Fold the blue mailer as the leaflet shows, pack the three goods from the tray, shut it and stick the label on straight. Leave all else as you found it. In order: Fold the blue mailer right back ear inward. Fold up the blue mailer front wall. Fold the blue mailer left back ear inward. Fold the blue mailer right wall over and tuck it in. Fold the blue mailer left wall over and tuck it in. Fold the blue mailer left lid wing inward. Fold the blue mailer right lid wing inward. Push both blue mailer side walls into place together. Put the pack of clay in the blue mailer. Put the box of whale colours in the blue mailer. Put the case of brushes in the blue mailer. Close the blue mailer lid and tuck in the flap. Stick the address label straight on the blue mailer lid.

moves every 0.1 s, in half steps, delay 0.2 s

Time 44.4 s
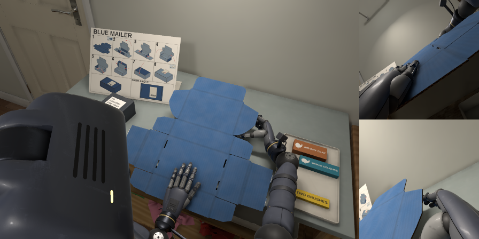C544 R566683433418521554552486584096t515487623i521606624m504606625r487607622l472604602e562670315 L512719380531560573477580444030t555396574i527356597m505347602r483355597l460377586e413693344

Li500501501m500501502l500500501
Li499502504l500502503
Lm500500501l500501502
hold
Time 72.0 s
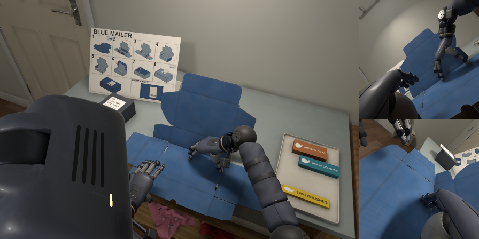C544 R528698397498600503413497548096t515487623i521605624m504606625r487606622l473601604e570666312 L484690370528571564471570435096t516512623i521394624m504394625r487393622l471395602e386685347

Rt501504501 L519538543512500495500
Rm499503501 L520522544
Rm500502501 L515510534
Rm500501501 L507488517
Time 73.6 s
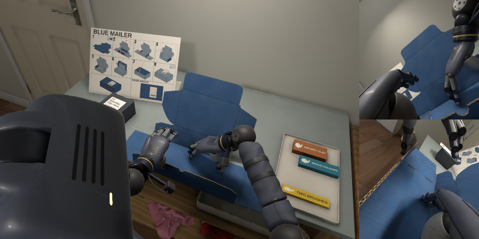C544 R528698397499600503413498549096t516488623i521605624m502610625r487606622l472602604e570666312 L496677398526577559469564430096t515516622i521394624m504394625r487393622l472395602e399679364

Rt499504501m504492502 L517540541492498503500t500489503
L514538533492500503500t500489503
Rm504491502 L509536526492500503500
L506536521
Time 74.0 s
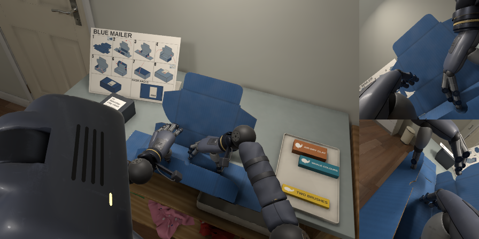C544 R527698397499600503413497549096t515488623i521605624m503609625r487606622l472602604e570665312 L500682405524581554468559426096t514514622i521394624m504394625r487393622l472395602e402678366

Rm504491502 Lt502487503
L499516507502500501500
Rt502504501m502492502 L494500498502502501500t504487503
L491486486499506502500t504490503
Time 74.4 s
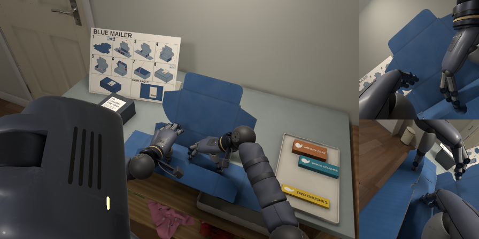C544 R527698397498600504413497549096t514488622i521605624m506607625r487606622l472602604e570666312 L500682405522584549466554423096t513512623i521394624m504394625r487393622l472395602e403678366

Rm500493502 L488480474492508506500t503492502
Rt501505501 L492490467478514513500t501497500e497482519
Rm499493502 L496506468466520518500t501500499e502476525
Rm499492502 L501522472459524526500t501503499e506476527
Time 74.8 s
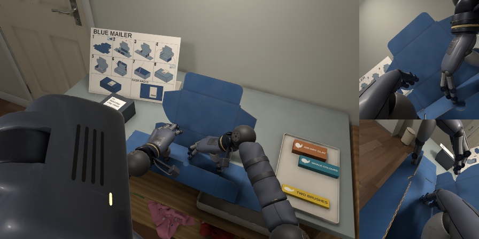C544 R527698397498600503413497549096t515488623i521605624m507607625r487606622l472602603e570666312 L498679399521589541459546421096t516505624i521394624m504394625r487393622l472395602e402675369

Rm498492502 L501532474459528528500e509476523
L475536473464532527500
Rm497492502 L447540467469534523500t499500500
L456546483476522519500t498503500
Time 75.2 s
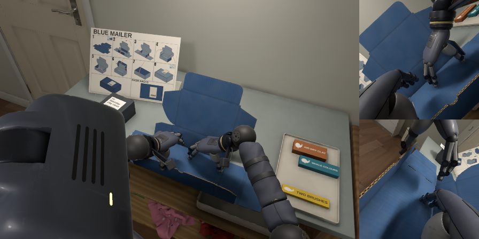C544 R527698397498600503412497548096t515488623i521605624m506607625r487606622l472602603e570665312 L496685392508599511437513424096t517508623i521394624m504394625r487393622l472395602e401670374

L488550505483508517500
Rm497492502 L507550517490502512500
L508544515t500501500
Rt502504501 L502536510
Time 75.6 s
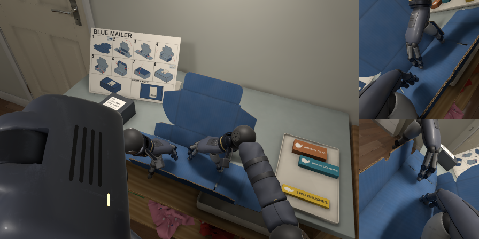C544 R527698397498600503412497548096t514488623i521605624m505606625r487606622l472603603e570665312 L490694390496600497429495430096t515513623i521394624m504394625r487393622l472395602e397669373

L502528507
Rt503504501 L502522504
L500520503m499498501
Lt499499500
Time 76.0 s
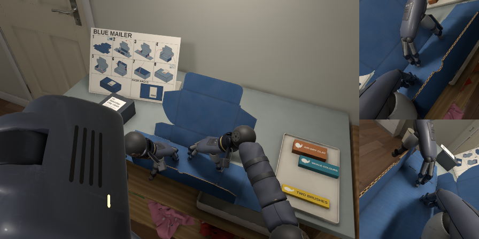C544 R527698397498600503412497548096t514488623i521605624m504606625r487606622l472603603e570666312 L491698391498600499429497430096t515513623i521394624m504395624r487393622l472395602e397670372

Rt504504501 Lm499497502
hold
Rt505503500m498493501 Lm500496502
hold
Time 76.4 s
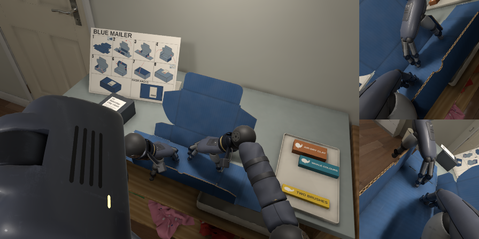C544 R527698397498600503412497548096t514488623i521605624m504606625r487606622l472603603e570666312 L491698390498600499428498430096t515512623i521394624m504396625r487393622l472395602e396671372

hold
Rt507503501 Lm500495500
Rt507504501m498493502
Rt506505502 Lt501500500m500494500
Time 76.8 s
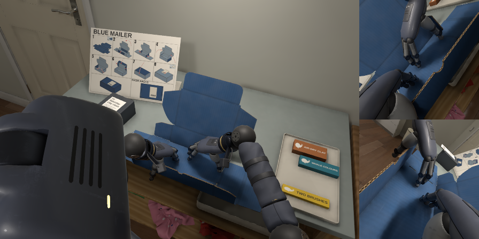C544 R527698397498600503412497548096t514488622i521605624m504606625r487606622l472603603e570665313 L491697390499600500429499430096t515512623i521394624m504396626r487393622l472395602e396671372

hold
Rt506505501 Lm500494500
Rt506504501 Lm500493500
hold
Rt505504501m498494502 Lt500499500
Lm500493500
Lt500498500m500492500
Rt504504501 Lt500497500
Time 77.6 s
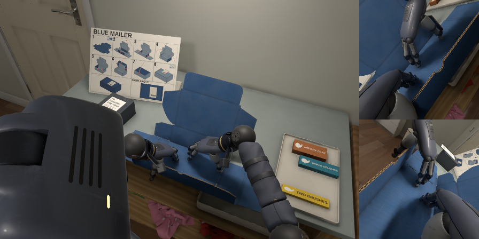C544 R527698397498600503412497547096t515488622i521605624m504606625r487606622l472603603e570665313 L491697390499600500429499430096t516512623i521394624m504395625r487393622l472395602e396671372

Rm499494502
Lt500497501
Rt504504501 Lt499498501m500491499
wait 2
Rm499495501
hold
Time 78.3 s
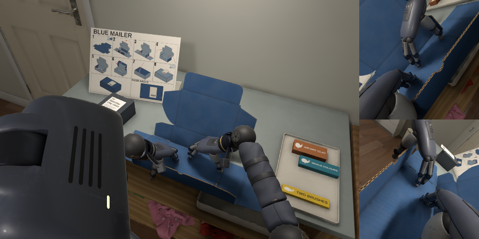C544 R527698397498600503412497548096t515488622i521605624m504606625r487606622l472603603e570666312 L490698390499600500429499430096t515507624i521394624m504393625r487393622l472395602e396671372

hold
Lt500501499
Lm499492499
hold
Lt501500500
Lm499494500
Lt501499501
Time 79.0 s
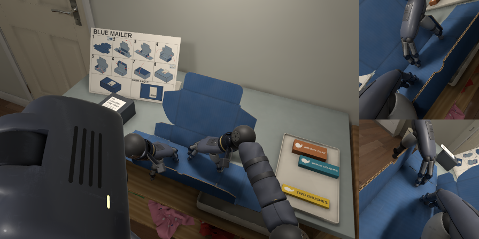C544 R527698397498600503412497548096t515488622i521605624m504606625r487606622l472603603e570665312 L491698390498600499429499430096t515508623i521394624m504391625r487393622l472395602e396671372

Lm500498501
Lm500500501
Rm498495502 Lm500501501
Lm500502501
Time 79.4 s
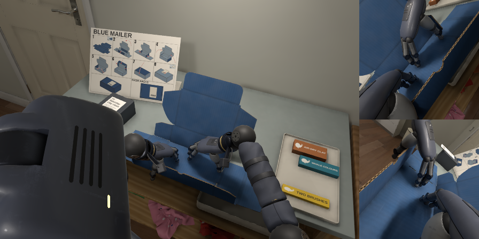C544 R527698397498600503412497548096t515488622i521605624m504606625r487606622l472603603e570665312 L491698390498600499428498430096t516508624i521394624m504388624r487393622l472395602e396671372

Lm500503501
R504514501 Lm500504502
R504480501m498495501 Lt499500500m500505502
R504442501 Lt499501499m500506502
R503412500500504500500t498498501m500501500 Lm500506502
R505416488502512501500t497497500m501504499
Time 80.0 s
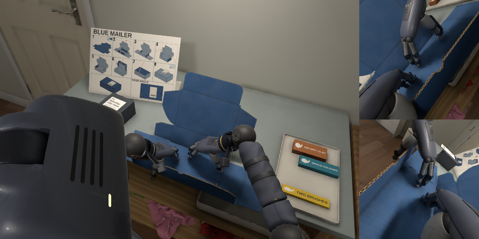C544 R527695396499600502412498548096t519491623i521605624m502602627r487606622l472603603e571663314 L491698391499600499428499430096t516507624i521394624m504390625r487393622l472395602e396671372

R512440465507528504500t497497500m502504499 Lt500499501m500506502
R517464446513542506500 Lt500499501m500507502
R520482438516548509500t499499500
R520490438518548510500 Lm500508502
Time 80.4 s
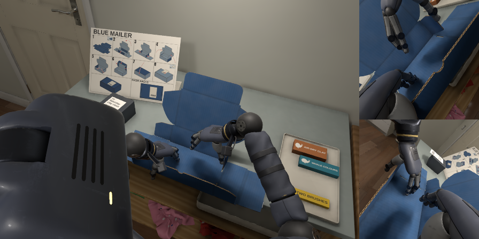C544 R529679391498600506420495560096t516488623i521605624m504605626r487606622l472603603e578663305 L491698391499600499428499430096t515508623i521394624m504391625r487393622l472395602e396671372

R518496436516548509500
R518496436516548509500 Lm500508502
R520500438516548509500 Lt500500499m500509502
R522508447515544507500
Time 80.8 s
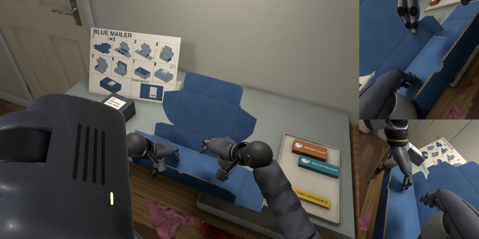C544 R533677378496598521448481583096t515488623i521605624m504606626r487606622l472603603e584668283 L491698391499600499428499430096t516508624i521394624m504391625r487393622l472395602e396671372

R524528476509528505500
R524542505 Lt500500501m500510502
R525530529499502502500 Lm500510503
R520510544499498502500 Lm500511503
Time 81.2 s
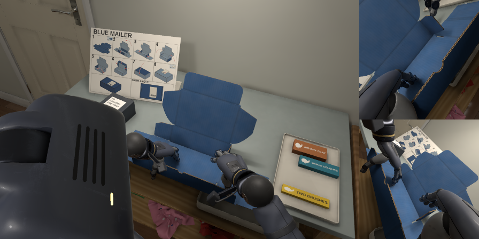C544 R538680369498595530472470591096t515488623i521605624m504606626r487606622l472603603e583671268 L491698391499600500428499430096t516508623i521394624m504391625r487393622l472395602e396671372

R514500554499496504500
R504500562500494506500 Lt500502499
R490498563500494506500 Lt500504499m499511502
R476500558499496507500t498502501 Lt500504499
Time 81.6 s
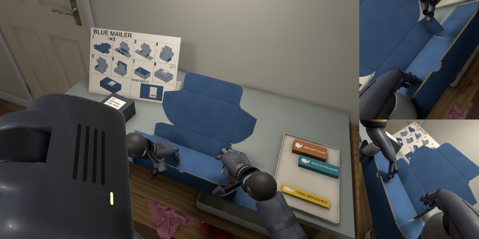C544 R542682379495595530471470591096t516486623i521605624m504606626r487606622l472603603e582671276 L491698391499600500428499430096t516507624i521394624m504392625r487393622l472395602e396671372

R464500551496500507500 Lm500511502
R455502540495502509500t498503501 Lt500501500m500511503
R451502526495506509500t499504501 Lt500501500
R454504513494508510500 Lm500511503
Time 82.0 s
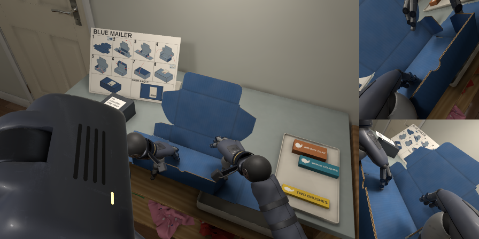C544 R536682390490595528471470591096t514486622i521605624m504606626r487606622l472603603e577674289 L491698391499600500428499430096t515511623i521394624m503393625r487393622l472395602e396671372

R459504501494508510500t501503501
R466504497495508509500t502502501
R474504493495506506500t503501501
R484502494496504505500
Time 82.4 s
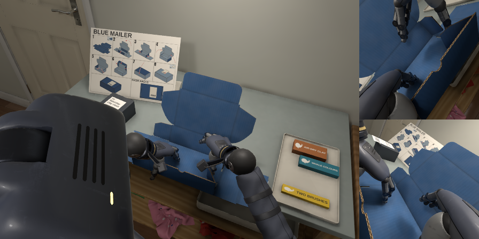C544 R526682392484596524478472594096t513489623i521605624m504606626r487606622l472603603e571677293 L491698391499600500428499430096t515513623i521394624m504393625r487393622l472395602e396671372

R493502496t503500500 Lm501511502
R498502499499502502500
Rt503499500
Lt499499500m501512502
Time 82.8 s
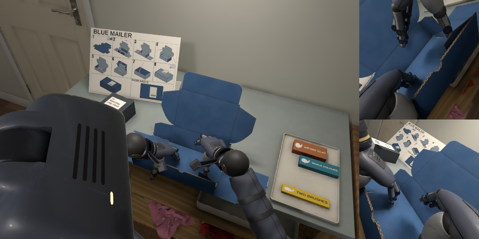C544 R523683390482596523481474595096t514490623i521605624m504606626r487606622l472603603e570678293 L491698391499600500428499430096t515513623i521394624m504393625r487393622l472395602e396671372

Rt502498500
hold
R499500502
hold
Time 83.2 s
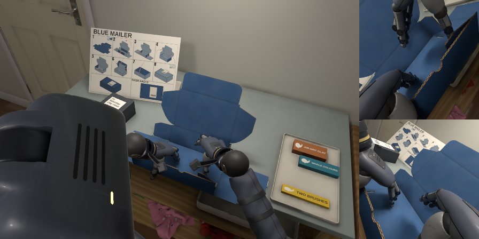C544 R523683390482596523481474595096t516489623i521605624m504606626r487606622l472603603e570678293 L491698391499600500429499430096t515512623i521394624m504394625r487393622l472395602e396671372

hold
R499500502t500499499
hold
Rt500498499
Rt501498500
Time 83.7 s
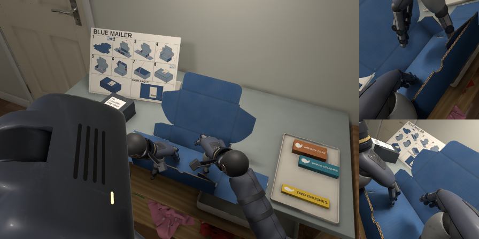C544 R523683390482596523481474595096t515488623i521605624m504606626r487606622l472603603e570678293 L491698391499600500429499430096t515512623i521394624m504394625r487393622l472395602e396671372

Rt502500500i500499500l500499501
R510500506503498497500t500516502i500491501m500491500r500491500l500492504 Lm500511502
R526498512505494494500t500517502i500487501m500489500r500488500l500491505 Lt500499500
R543498511506490490500t499516501i500486501m500489500l500492504
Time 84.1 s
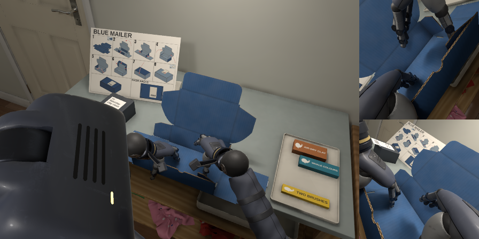C544 R523682391483596523481473594096t516491623i521602625m504604626r487605622l472601604e570678293 L491698391499600500429499430096t515512623i521394624m504393625r487393622l472395602e396671372

R552498501509490487500t500512500i500488500m500489500r500489500l501491503 Lt501499500
R557500483509492487500t500510500i500489500m500488500r500489500l500489502 Lt501499500
R557500465508494488500t500506500i500491500m500488500r500489500l500493501 Lt501498500
R543484466504498493500t500504500i500496500m500495500r500496500l500495500 Lt500497500
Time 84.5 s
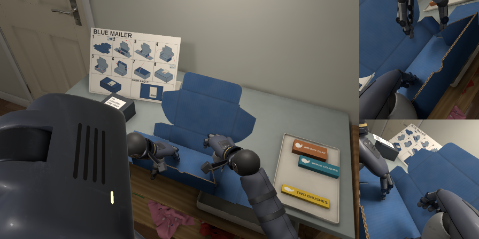C544 R534682390489595528472470591062t515510625i521585626m504589626r488589622l473588609e577674288 L491698391499600500429499430096t516511623i521394624m504394625r487393622l472395602e396671372

R517458483t500499500i501500500m500500499r500495500 Lt500497501
R487450497494488495500t501510499i500496499m500498499 Lt499499500
R464460498487470491500t500499500i500499500m500499500 Lm501511502
R452478498481458489500t501510499i500494500m500496500
